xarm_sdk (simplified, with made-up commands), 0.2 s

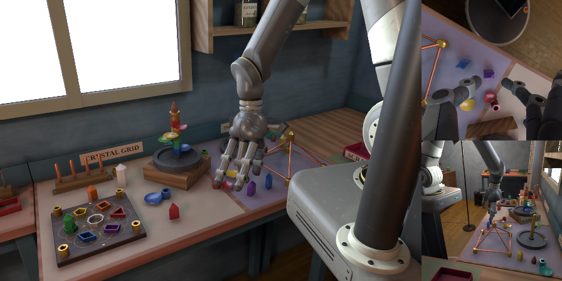R 382 151 76, -16 1 -99, -63 77 11, 39, tips 0 -32 176, 30 122 159, 0 30 178, -30 122 159. Camera -316 446 519, 88 -23 -42, -25 -97 -1
arm.set_servo_cartesian([382.1, 151.1, 76.2, 173.6, -6.5, -139.8])
arm.set_gripper_position(216)
arm.move_thumb(0.0, -32.2, 175.7)
arm.move_index(30.3, 122.1, 159.3)
arm.move_middle(0.0, 29.8, 177.6)
arm.move_ring(-30.3, 122.4, 159.1)

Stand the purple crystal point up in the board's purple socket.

arm.set_servo_cartesian([382.8, 148.7, 72.5, 174.1, -6.8, -139.9])
arm.move_thumb(0.0, -31.6, 175.6)
arm.move_index(30.3, 125.4, 156.1)
arm.move_middle(0.0, 29.9, 177.5)
arm.move_ring(-30.3, 125.2, 156.4)
